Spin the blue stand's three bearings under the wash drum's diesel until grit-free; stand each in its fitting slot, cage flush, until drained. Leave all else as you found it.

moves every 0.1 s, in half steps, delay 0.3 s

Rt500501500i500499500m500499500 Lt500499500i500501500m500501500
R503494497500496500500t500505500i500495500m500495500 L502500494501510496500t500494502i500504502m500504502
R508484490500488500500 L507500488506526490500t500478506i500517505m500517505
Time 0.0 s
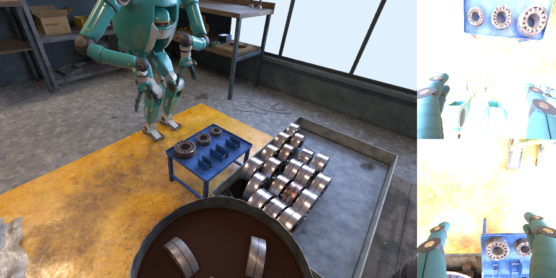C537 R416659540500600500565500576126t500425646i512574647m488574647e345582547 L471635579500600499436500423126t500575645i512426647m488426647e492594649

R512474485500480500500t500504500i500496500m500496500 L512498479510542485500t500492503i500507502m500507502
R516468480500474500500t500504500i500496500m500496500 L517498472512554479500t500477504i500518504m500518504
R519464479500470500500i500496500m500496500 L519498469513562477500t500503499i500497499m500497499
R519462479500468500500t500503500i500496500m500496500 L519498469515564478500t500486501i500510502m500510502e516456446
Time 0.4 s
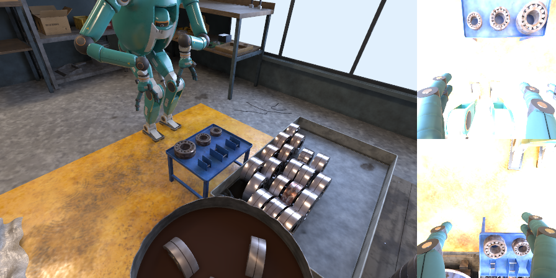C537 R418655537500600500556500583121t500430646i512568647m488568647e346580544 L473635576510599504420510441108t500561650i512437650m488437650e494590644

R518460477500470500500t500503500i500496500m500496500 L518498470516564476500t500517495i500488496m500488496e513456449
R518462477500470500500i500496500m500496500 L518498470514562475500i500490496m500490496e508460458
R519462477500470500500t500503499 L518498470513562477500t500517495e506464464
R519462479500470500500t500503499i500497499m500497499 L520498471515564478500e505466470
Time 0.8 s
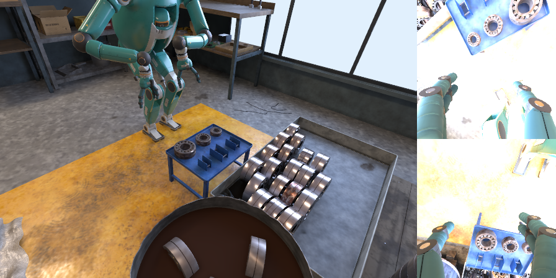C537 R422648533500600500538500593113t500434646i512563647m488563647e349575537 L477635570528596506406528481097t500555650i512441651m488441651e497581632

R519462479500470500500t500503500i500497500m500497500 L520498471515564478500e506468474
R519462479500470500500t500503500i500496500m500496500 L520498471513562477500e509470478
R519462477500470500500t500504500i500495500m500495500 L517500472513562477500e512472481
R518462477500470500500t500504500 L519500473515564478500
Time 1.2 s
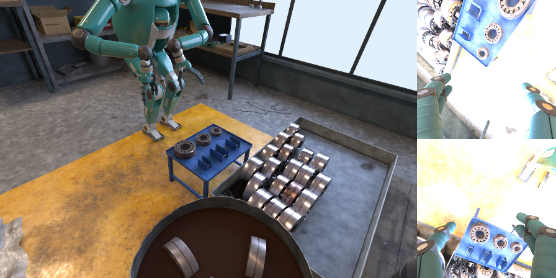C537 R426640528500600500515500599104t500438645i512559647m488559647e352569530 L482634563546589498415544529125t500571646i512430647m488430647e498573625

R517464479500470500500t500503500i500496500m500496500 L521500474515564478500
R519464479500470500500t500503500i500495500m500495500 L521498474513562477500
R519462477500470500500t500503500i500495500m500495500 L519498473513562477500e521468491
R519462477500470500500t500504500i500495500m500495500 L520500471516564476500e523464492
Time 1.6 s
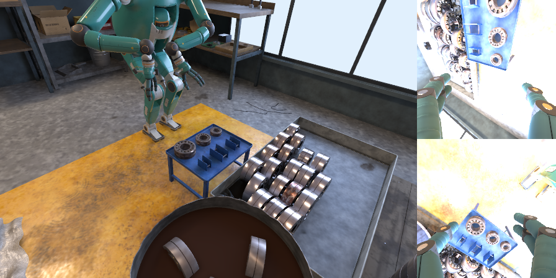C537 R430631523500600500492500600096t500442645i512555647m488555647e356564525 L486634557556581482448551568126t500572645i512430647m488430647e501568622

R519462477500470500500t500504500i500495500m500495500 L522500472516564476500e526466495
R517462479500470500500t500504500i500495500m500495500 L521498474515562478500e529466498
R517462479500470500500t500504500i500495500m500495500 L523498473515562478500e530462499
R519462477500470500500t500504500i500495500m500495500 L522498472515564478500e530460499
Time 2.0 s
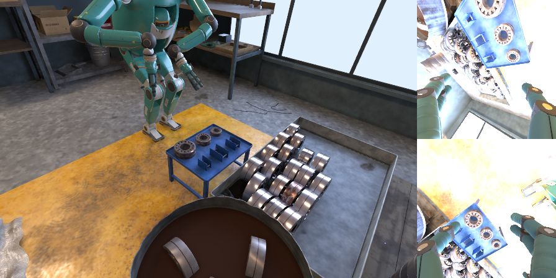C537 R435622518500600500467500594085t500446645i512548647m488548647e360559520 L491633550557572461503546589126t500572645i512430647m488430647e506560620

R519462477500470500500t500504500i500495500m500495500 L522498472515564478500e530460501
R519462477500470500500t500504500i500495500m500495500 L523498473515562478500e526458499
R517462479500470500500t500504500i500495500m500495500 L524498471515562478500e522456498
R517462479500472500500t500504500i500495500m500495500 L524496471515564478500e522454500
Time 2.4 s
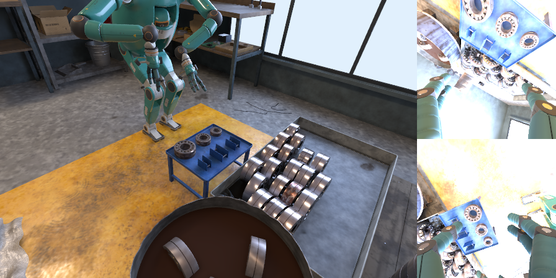C537 R438615514500600500448500586076t500450645i512544647m488544647e364554517 L495633544548569445546534582126t500572645i512430647m488430647e512552620

R519462477500472500500t500504500i500495500m500495500 L524496471515564478500e518454498
R519464477498470499500t500505500i500495500m500495500 L524498471513562477500e511454494
R515468482500474500500t500505500i500495500m500495500 L520498476512554481500
R512474485500480500500t500505500i500495500m500495500 L516496480510542485500
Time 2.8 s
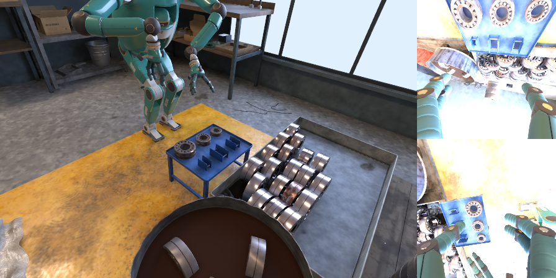C537 R442606509500600500431500572066t500455645i512538647m488538647e368550514 L500632537530568434584514553126t500572645i512430647m488430647e517542619

R507486492500488500500t500505500i500495500m500495500 L509498488507526492500
R503496497t500505500i500495500m500495500 L502500494503510497500
Rt500505500i500495500m500495500
Rt500505500i500495500m500495500
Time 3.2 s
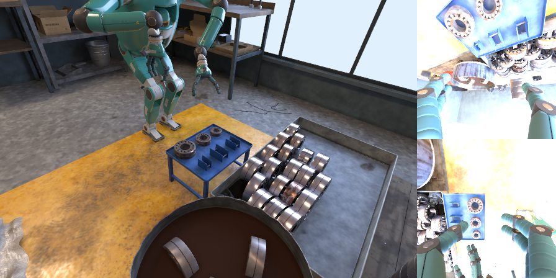C537 R445601506500600500420500560055t500460645i512533647m488533647e371548513 L503632533517571431597500524126t500572645i512430647m488430647e517536618

Rt500505500i500495500m500495500
Rt500505500i500495500m500495500
R500504500t500505500i500495500m500495500 L500504500e506512507
R498514499t500505500i500495500m500495500e500510500 L499514502e510528513
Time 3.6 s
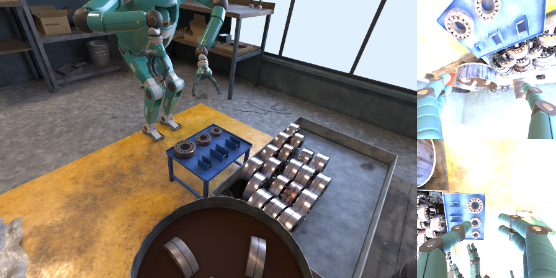C537 R445601505500600500420500560043t500467645i512526647m488526647e371548513 L503632533516571431597500523126t500572645i512430647m488430647e517535618

R497524501t500505500i500495500m500495500e499518497 L499526502e514542514
R499530502t500505500i500495500m500495500e500524496 L497532501e516552515
R500538500t500505500i500495500m500495500e502532494 L497540501e516560515
R500544500499500502500t500505500i500495500m500495500e501536496 L500544500499500502500e516564515
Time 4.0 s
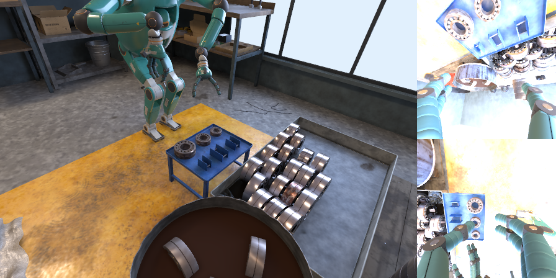C537 R445605506500600500420500560031t500473645i512521647m488521647e371550513 L503636533516571431597500523126t500572645i512430647m488430647e519541620

R500552500t500505500i500495500m500495500e501540496 L498552499e511572515
R501548498t500505500i500495500m500495500e501538498 L500550500500500500500e510568513
R500542500t500505500i500495500m500495500e499536497 L500544500e510558508
R500538500t500505500i500495500m500495500e500536496 L500538500e510552506
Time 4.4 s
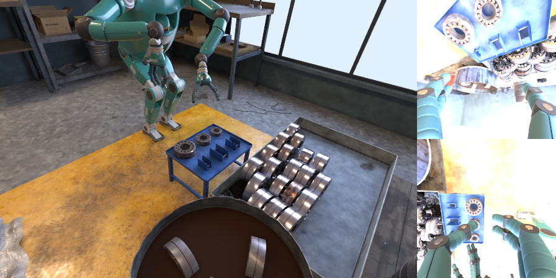C537 R445614506499600500420499560021t500478645i512516647m488516647e371558512 L502645533516571431597501523126t500572645i512430647m488430647e522555623

R500540500t500505500e500536496 L500540500e510554506
R500542500t500505500e500538496 L500542500e510558508
R500544500t500505500e500538496 L500544500e510558508
R500542500t500503499i500497499m500497499e500536496 L500542500e510554506
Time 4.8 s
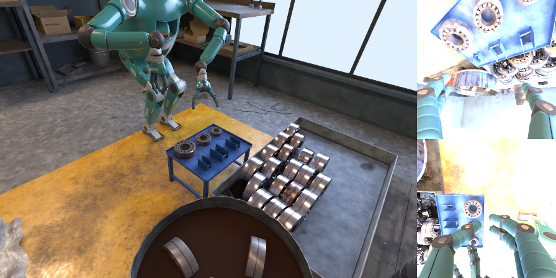C537 R445623506499600500420499560010t500484645i512511647m488511647e371566511 L502654533516571432597500523126t500572645i512430647m488430647e524568624

R500542500t500509496i500492497m500492497e500536496 L500542500e510556506
R501540498t500501500i500501500m500501500e500536494 L500540500e510556506
R500540500t500500501e500538494 L500540500e511554504
R502540501m500504501e500538494 L500540500e511556504
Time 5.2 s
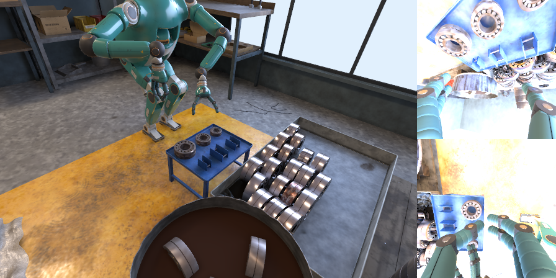C537 R445634506499600500420499560000t500491643i512506645m488506645e371574510 L503665533516571432597500523126t500572645i512430647m488430647e526580625

R500540500i500502501e500536494 L498540499e511556504
R500542500e500536494 L498542499e511558504
R500544500e500538494 L503542499500500500500e511560504
R500540500e500536494 L500540500e513558505
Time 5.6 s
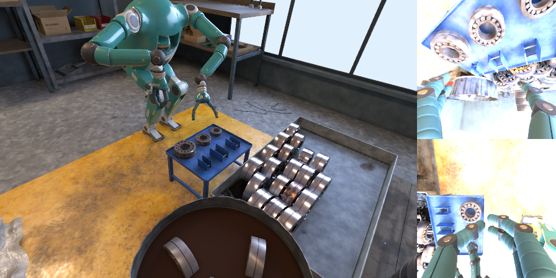C537 R445641505499600500420499560004t500489645i512510647m488509646e371582508 L502673533516571431597501523126t500572645i512430647m488430647e528593626

R500538500e499534491 L500538500e513556505
R500538500e499534491 L500538500e513558505
R500540500e499534491 L500542500e511562504
R501540498e499534491 L501540498e511562504
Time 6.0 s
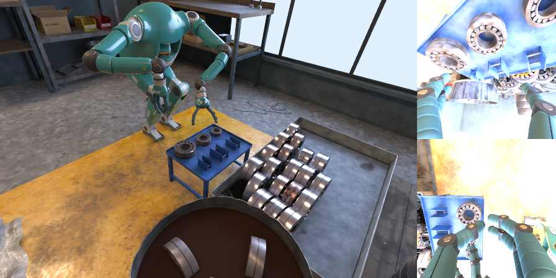C537 R445652506499600500420499560004t500489645i512510647m488509646e371590507 L503683533516571432597500523126t500572645i512430647m488430647e531605627

R500540500e499534491 L500540500e510564506
R500540500e498532493 L500538500e510566508
R500538500e498530493 L500538500e507566509
R500532500e498526493 L501532498e508562507
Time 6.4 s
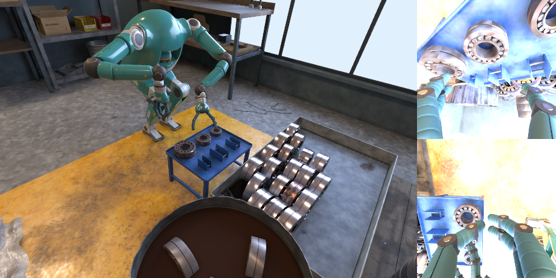C537 R445659505499600500420499560004t500489645i512510647m488509646e371598505 L503691533516571432597500523126t500572645i512430647m488430647e533619628

R500526500e498520493 L500526500e510558508
R500518500501500498500e498512495 L500518500e505550508
R500508500e499504497 Le498534510
hold
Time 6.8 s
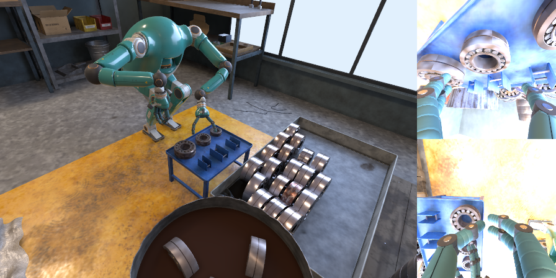C537 R445667505500600500420500560004t500489645i512510647m488509646e371604503 L503698533516571432597500523126t500572645i512430647m488430647e535633630

hold
hold
hold
hold
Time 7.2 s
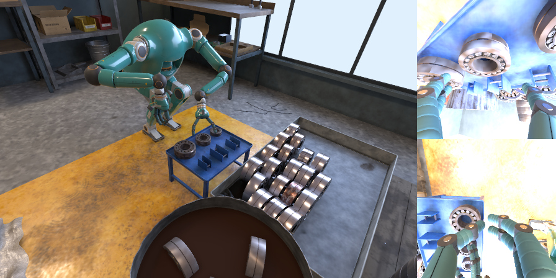C537 R445667505500600500420500560004t500489645i512510647m488509646e370604503 L503698533516571431597500524126t500572645i512430647m488430647e535637631

E644500
hold
hold
hold
hold
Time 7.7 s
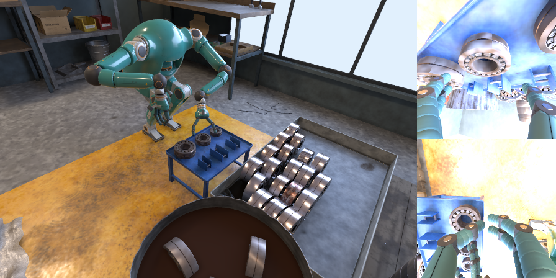C537 R445667505500600500420500560004t500489645i512510647m488509646e371604503 L503699533516571431597500524126t500572645i512430647m488430647e535637631

L500500500499500498500
L499508498t500494500i500505500m500505500
L494520500500502500500
L494528500
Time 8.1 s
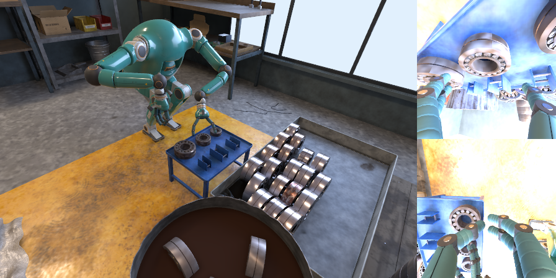C537 R445668505500600500420500560004t500489645i512510647m488509646e370604503 L503699533517571431597500524126t500572645i512430647m488430647e535637632

L496534498t500498501i500502501m500502501
L497538500t500482504i500514503m500514503
L497536500t500497501i500504501m500504501
L500532500t500481502i500516502m500516502
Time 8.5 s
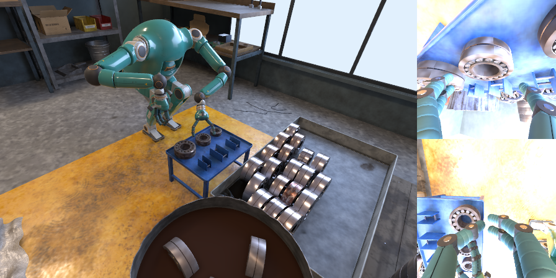C537 R445668505500600500420500560004t500489645i512510647m488509646e370604503 L502703532516571431597500523115t500566646i512435647m488435647e533640631

L500524500t500468498i500525500m500525500
L500514500t500473500i500521501m500521501
L498510501500500500500t500481499i500516500m500514500
Lt500489500i500510500m500508500
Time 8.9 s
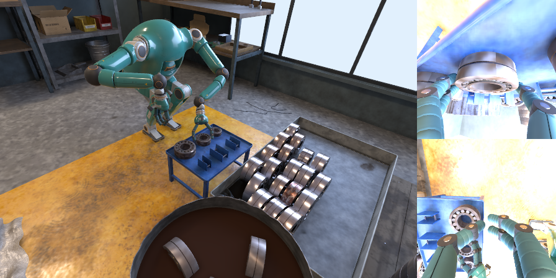C537 R445668505500600500420500560004t500489645i512510647m488509646e370604503 L502710532516570431597500523094t500555648i512444649m488446649e530643632

Lt500497499i500504499m500502499
Lt500502500i500500499m500497499
Lt500491501i500509501m500506500
Lt500472499i500523501m500520500
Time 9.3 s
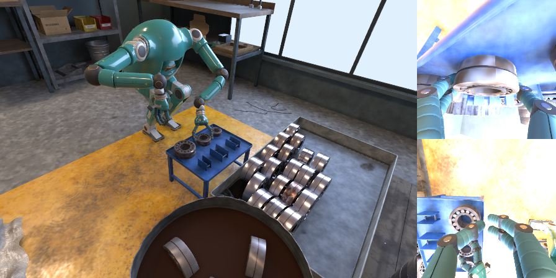C537 R445668505500600500420500560004t500489645i512510647m488509646e370604503 L502711532516570430597500523095t500556647i512443648m488445648e530644632

Lt500454493i500536498m500534498
Lt500455493i500536498m500533498
Lt500452489i500541495m500538495
hold
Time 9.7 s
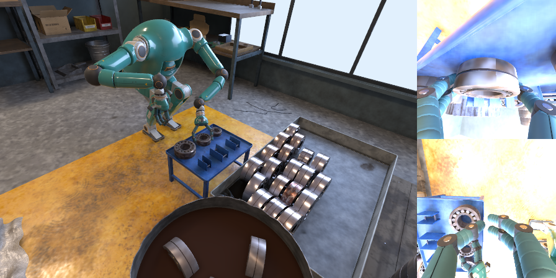C537 R445668505500600500420500560004t500489645i512510647m488509646e370604503 L502712532516570431597500523093t500555647i512444647m488446648e529644632

hold
hold
hold
L498480501
L498458501
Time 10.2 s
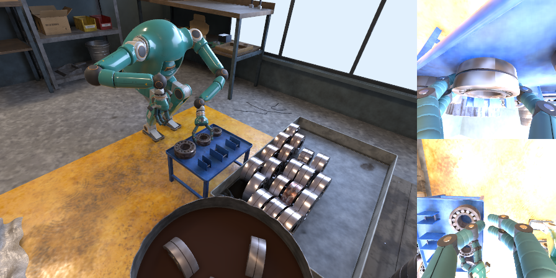C537 R445668505500600500420500560004t500489645i512510647m488509646e370604503 L502712532516570431597500523092t500554646i512444647m488446648e529644632

L499420496
R501498502 L498392494
R502498506500502500500 L497382500499506498500e539442491
R505498512500506500500 L495392507499512498500e541438496
